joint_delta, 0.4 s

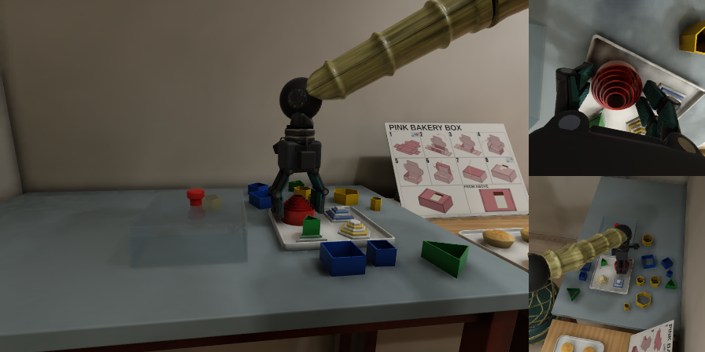R joints 130 36 40 105 -62 -62 58, 734 -211 35, -1 -1 -100, -17 -99 1, 81. Torso joints 522. Camera 234 107 233, 88 -42 -21, -42 -91 1

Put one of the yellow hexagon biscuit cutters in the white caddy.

R522506516495517467492500
